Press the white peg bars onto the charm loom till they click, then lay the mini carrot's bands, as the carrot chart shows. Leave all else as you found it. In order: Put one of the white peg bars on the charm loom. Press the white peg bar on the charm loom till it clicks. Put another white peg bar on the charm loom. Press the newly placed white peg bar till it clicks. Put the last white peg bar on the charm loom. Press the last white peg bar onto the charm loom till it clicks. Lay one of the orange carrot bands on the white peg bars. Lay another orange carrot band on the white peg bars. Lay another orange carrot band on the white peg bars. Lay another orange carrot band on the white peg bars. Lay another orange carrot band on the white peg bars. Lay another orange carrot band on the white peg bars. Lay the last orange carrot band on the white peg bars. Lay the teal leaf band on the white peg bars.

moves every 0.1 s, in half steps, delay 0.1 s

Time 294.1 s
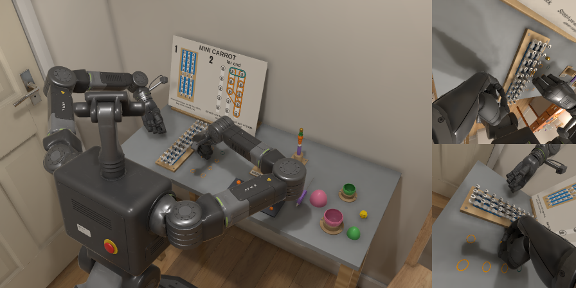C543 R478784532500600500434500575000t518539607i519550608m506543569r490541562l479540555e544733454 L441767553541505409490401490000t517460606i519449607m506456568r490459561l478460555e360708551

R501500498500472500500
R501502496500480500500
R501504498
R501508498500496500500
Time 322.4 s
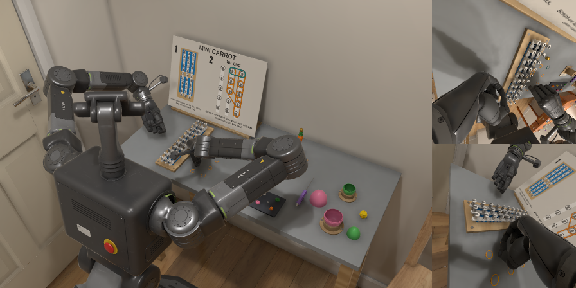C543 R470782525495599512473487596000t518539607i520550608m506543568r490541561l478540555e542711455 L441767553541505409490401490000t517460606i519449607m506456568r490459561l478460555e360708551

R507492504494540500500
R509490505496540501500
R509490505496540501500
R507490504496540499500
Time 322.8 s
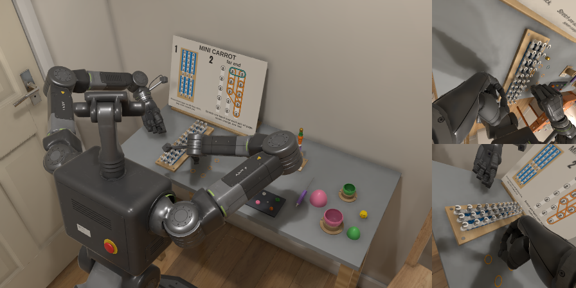C543 R472781527498600509500491600000t518539607i520550608m506543568r490541561l478540555e539710459 L441767553541505409490401490000t517461606i519449607m506456568r490459561l478460555e360708551

R507490504494540498500e472488532
R507490504494540500500e473488530
R509490505496540501500e474492528
R509488505496540501500e474492526
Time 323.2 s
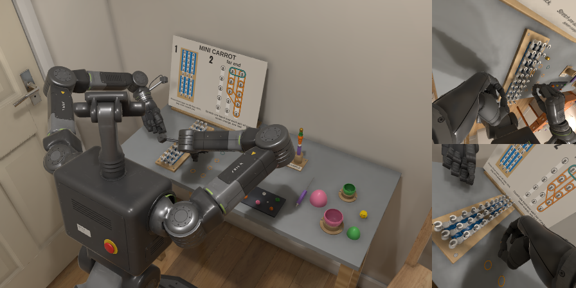C543 R473779528499600506528495596000t518539607i520550608m506543568r490541561l478540555e534709465 L441767553541505409490401490000t517461606i519449607m506456568r490459561l478460555e360708551

R509488505496540501500e470490527
R507490504494540500500e472496527
R508492502494540500500e472496525
R508492502496534501500e478500521
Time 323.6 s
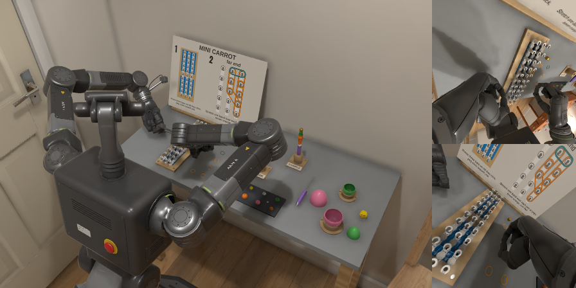C543 R475777529500600502553498585000t518539607i520550608m506543568r490541561l478540555e529707470 L441767553541505409490401490000t517461606i519449607m506456568r490459561l478460555e360708551

R506490502498524499500
R502496499498514499500
hold
R501498498 Lt500498499
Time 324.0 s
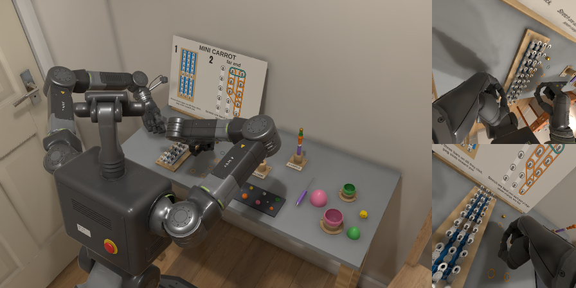C543 R476776530500600500568500573000t518539607i520550608m506543568r490541561l478540555e526707473 L441767553541505409490401490000t517461606i519449607m506456568r490459561l478460555e360708551

hold
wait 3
R502492515
R505486535i500498498
R507482558m500500501
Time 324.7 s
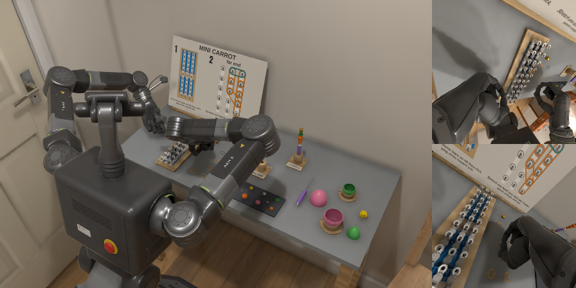C543 R476776531500600500568500573000t518539607i520550608m506543568r490541561l478540555e525707473 L441767553541505409490401490000t517461606i519449607m506456568r490459561l478460555e360708551

R507482572
R507486587l501500501e465504528
R507492593r500500501e458506532
R507496593
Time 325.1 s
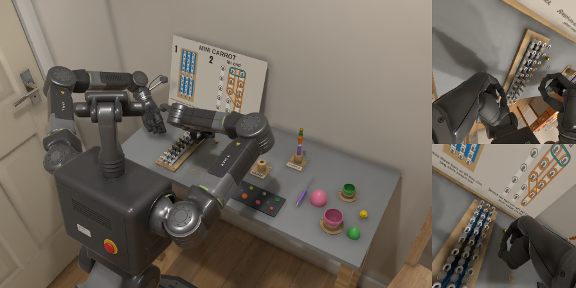C543 R477773545500600499568501573000t518539607i519551608m506543569r490541561l479540555e521708477 L441767553541505409490401490000t517461606i519449607m506456568r490459561l478460555e360708551

R508500585m500500501
R508502569
R505504549
R503504526e487522511
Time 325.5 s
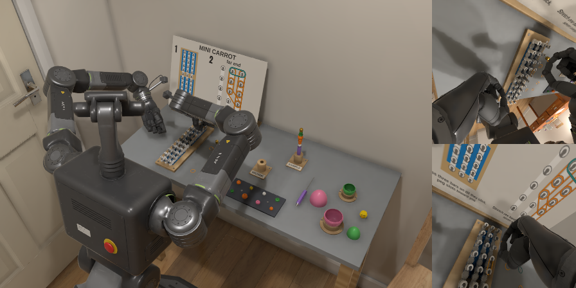C543 R479773562500600499568501573000t518539607i519551608m506543569r490541562l479540556e512711483 L441767553541505409490401490000t517461606i519449607m506456568r490459561l478460555e360708551

hold
Lt501497499i500503499
hold
hold
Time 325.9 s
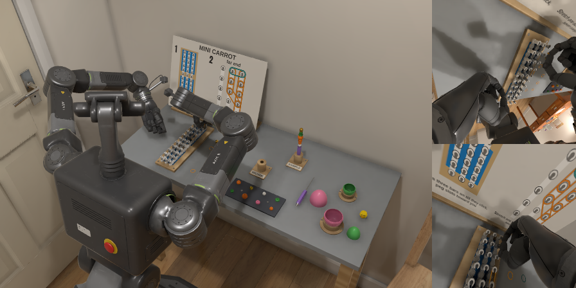C543 R479774566500600500568500573000t518539607i519551608m506543570r490541562l479540556e511714485 L441767553541505409490401490000t517460606i519449607m506456568r490459561l478460555e360708551

Lt500498499i500502499
hold
Rt500502499
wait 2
R501502498e499514502
R501504498e501520502
R501506498e501524502 Li501501499
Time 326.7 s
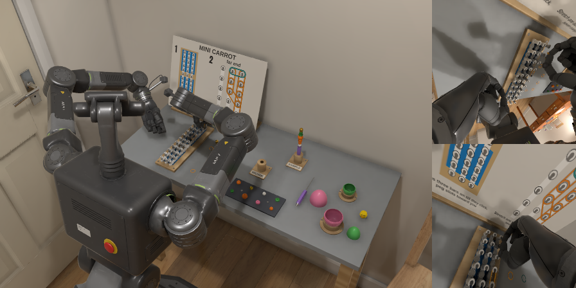C543 R479775566500600500568500573000t518539607i519551608m506543570r490541562l479540556e511714485 L441767553541505409490401490000t517460606i519449607m506456568r490459561l478460555e360708551

R501506498e499518502
R501506498e500512500
R501504496 Lt501499499
hold
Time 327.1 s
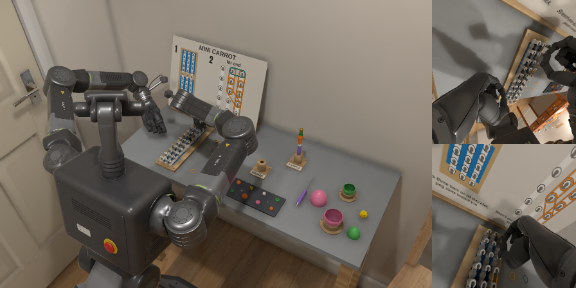C543 R479776566500600500568500573000t518539607i519551608m506543570r490541562l479540556e511718485 L441767553541505409490401490000t517460606i520449607m506456568r490459561l478460555e360708551

hold
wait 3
R499498496
R497498495
R496498493 Lt500498499i500502499
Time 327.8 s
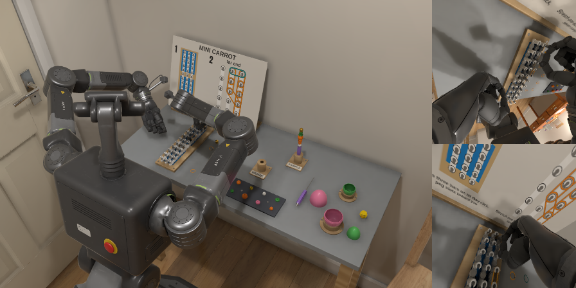C543 R479777566500600500568500573000t518539607i519551608m506543570r490541562l479540556e511718485 L441767553541505409490401490000t518461606i520449607m506456568r490459561l478460555e360708551

R496498493
hold
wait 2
R497498495
hold
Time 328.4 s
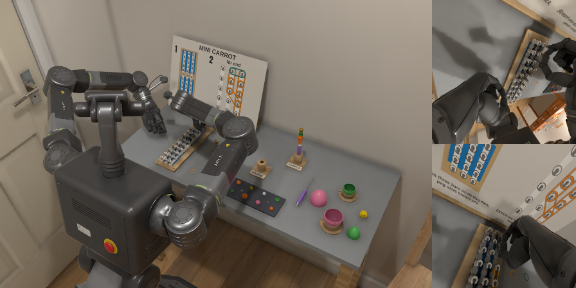C543 R478777565500600500568500573000t518539607i519551608m506543570r490541562l479540556e511718485 L441767553541505409490401490000t517460605i520449607m506456568r490459561l478460555e360708551

R496498493
hold
R496498493
R496498493
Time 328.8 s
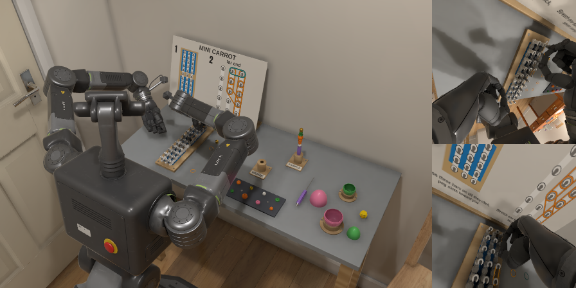C543 R478776565500600500568500573000t518540606i519552608m506543570r490541562l479540556e512718485 L441767553541505409490401490000t517460605i520449607m506456568r490459561l478460555e360708551

hold
hold
hold
R497500495
R498500493
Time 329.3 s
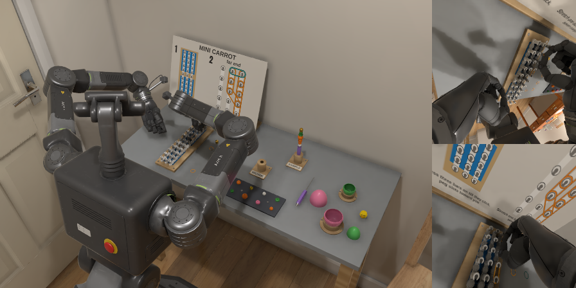C543 R477776564500600500568500573000t518540606i519552608m506543570r490541562l479540556e512718485 L441767553541505409490401490000t517460605i520449607m506456568r490459561l478460555e359708551

R496498493
R496498493
hold
hold
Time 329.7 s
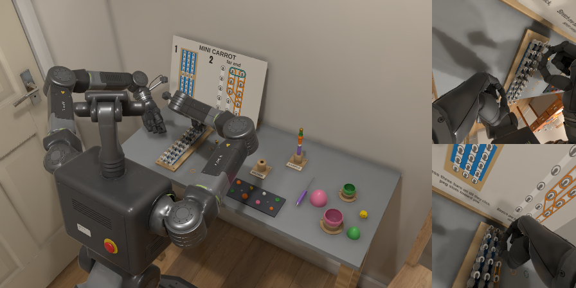C543 R477776564500600500568500573000t518540606i519552608m506543570r490541562l479540556e512718485 L441767553541505409490401490000t517460605i520449607m506456568r490459561l478460555e359708551

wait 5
R496500493505500495500
R494500492508500492500
hold
R496500493
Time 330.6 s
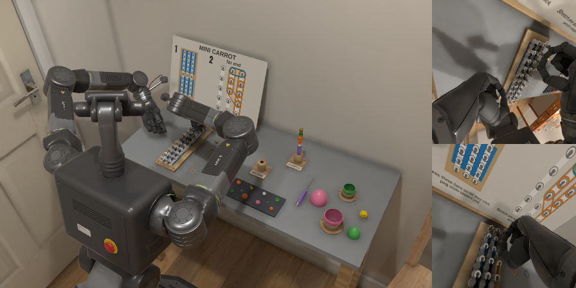C543 R477776564503600503568496573000t517540606i519552608m506543570r490541562l479540556e511717485 L441767553541505409490401490000t517460605i520449607m506456568r490459561l478460555e359708551

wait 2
Rt500502499i501494498
Rt501506497i502491495
Rt502510494i503487492m500501498r500500498l500501498
Rt502511493i503486490m500500497r500500497l500500498
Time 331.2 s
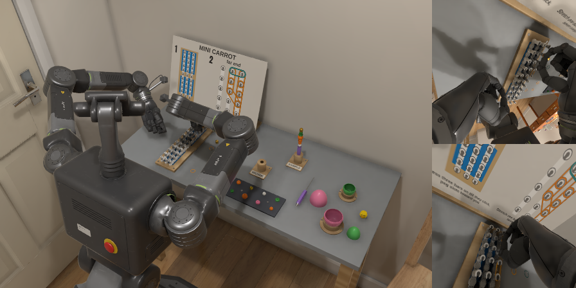C543 R477776563504600504568495573000t518542606i519552608m506543570r490541562l479540556e511717485 L441767553541505409490401490000t517460605i520449607m506456568r490459561l478460555e359708551

Ri503486491m500500497l500500498
Rm500500497r500501497l500501498
Rm500500497l500501498
Rm500500497r500501498l500501498
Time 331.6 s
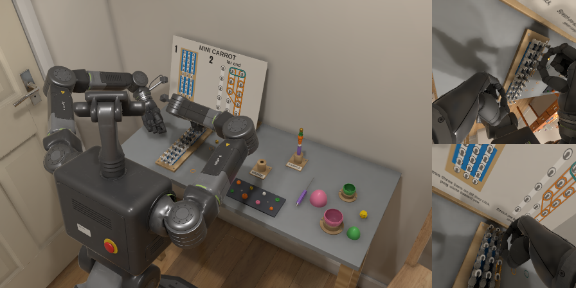C543 R477776563504600504568495573000t518542605i519552608m506544566r490542558l478541553e511717485 L441767553541505409490401490000t517460605i520449607m506456568r490459561l478460555e359708551

Rm500501498r500501498l500501498
Rm500501498
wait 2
R499496496
R499494498
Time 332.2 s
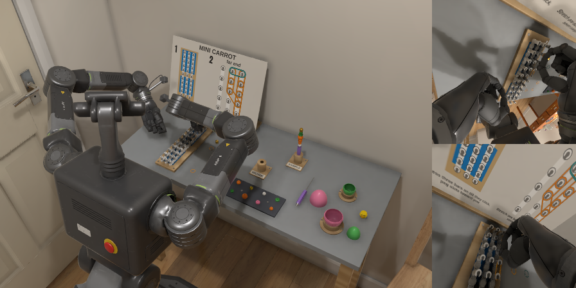C543 R477776563504600504568495573000t518542605i519552608m506545563r490543556l478542551e511717485 L441767553541505409490401490000t517460605i520449607m506456568r490459561l478460555e359708551

R501490498
R502488501499500502500
R505486504497500503500
R509488505496500505500
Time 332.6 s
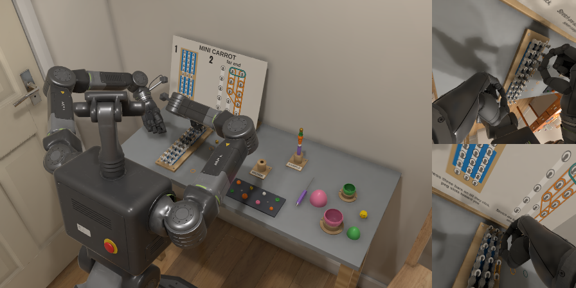C543 R477775563503600503568496573000t518542605i519551608m506545563r490543556l478542551e511717485 L441767553541505409490401490000t517460605i520449607m506456568r490459561l478460555e359708551

R509490505496500505500
R507492504497500503500
hold
hold
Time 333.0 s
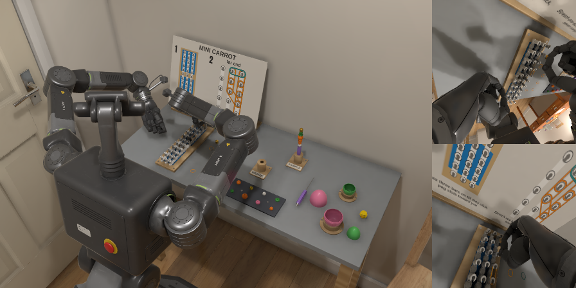C543 R478773565500600500568500573000t518542605i519551608m506545562r490543556l478542551e512717484 L441767553541505409490401490000t517460605i520449607m506456568r490459561l478460555e360708551

hold
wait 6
R501498496500492500500i503488491
R501498498500482500500
R501496498502470501500i503488492
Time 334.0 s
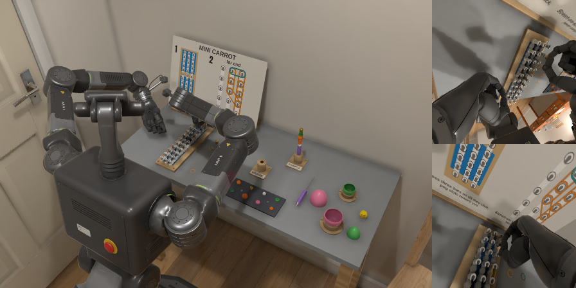C543 R478773565500600500566500575000t518542605i519551608m506545562r490543556l478542551e512717484 L441767553541505409490401490000t517460605i520449607m506456568r490459561l478460555e360708551

R499496498502464501500t501510494
R501498496502460499500e528498483
R499498498502460499500
R501498498502460501500
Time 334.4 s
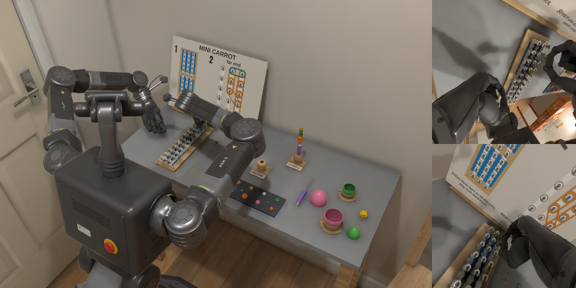C543 R478773565501600501545499589000t518542605i519551608m506545562r490543556l478542551e517717481 L441767553541505409490401490000t517460605i520449607m506456568r490459561l478460555e360708551

R499498498502460501500
R501498498502460501500 Li500501500
R501496498502460501500
R501498498502460501500
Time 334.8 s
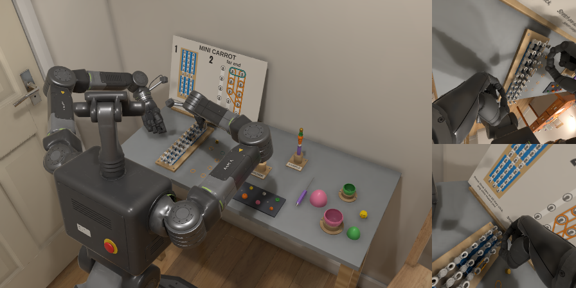C543 R478773565500600502519498598000t518542605i519551608m506545562r490543556l478542551e522718478 L441767553541505409490401490000t517460605i520449607m506456568r490459561l478460555e360708551

R501498496502460501500e518508486
R499498496502460501500
R501496498502460501500
R499498498502460501500 Li500502499
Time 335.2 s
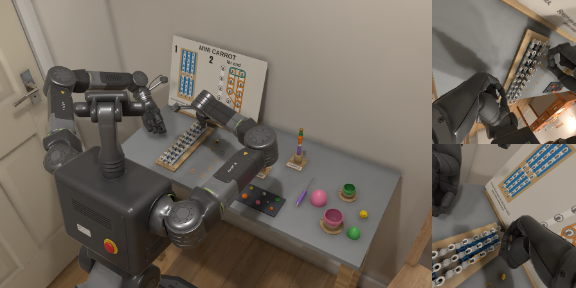C543 R477773565500600503491497600000t518542605i519551608m506545562r490543556l478542551e526720475 L441767553541505409490401490000t517460605i520449608m506456568r490459561l478460555e360708551

R501500498502460501500
R499500498501458502500
R499500498501458502500
R499498498502460501500
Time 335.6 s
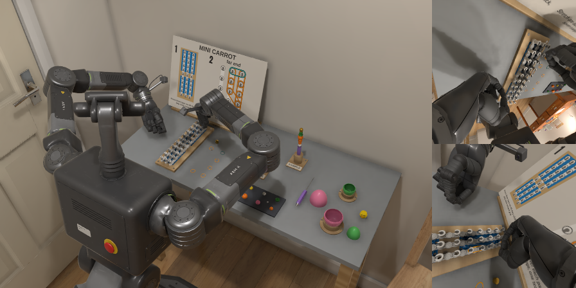C543 R477774565498600503464496593000t518542605i519551608m506545562r490543556l478542551e528724474 L441767553541505409490401490000t517461606i520449607m506456568r490459561l478460555e360708551

R499500496502460501500
R497500495502460501500
R499500498501458502500
R499500498502458501500e482518514
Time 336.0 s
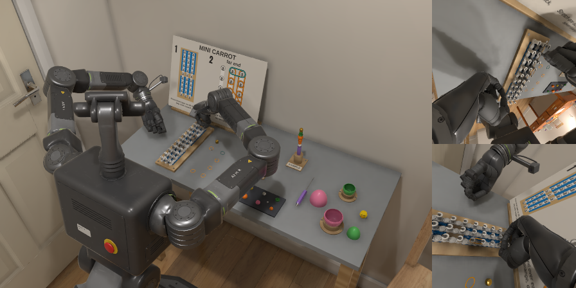C543 R477774565496600504440495580000t518542605i519551608m506545562r490543556l478542551e528729474 L441767553541505409490401490000t517461606i520449607m506456568r490459561l478460555e359708551

R499500498502460501500
R497498497502460501500
R497500497501462502500
R499498498502466501500
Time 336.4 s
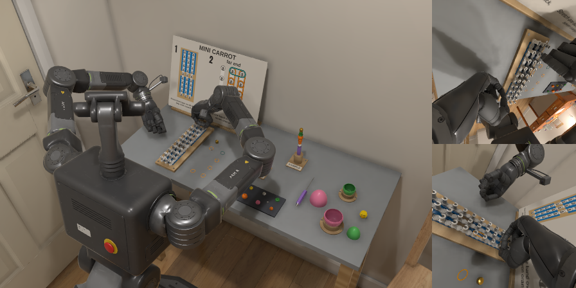C543 R476774565495600503420494560000t518542605i519551608m506545562r490543556l478542551e524732477 L441767553541505409490401490000t517461606i520449607m506456568r490459561l478460555e359708551

R501500496502474501500
hold
R501498496500494500500
hold
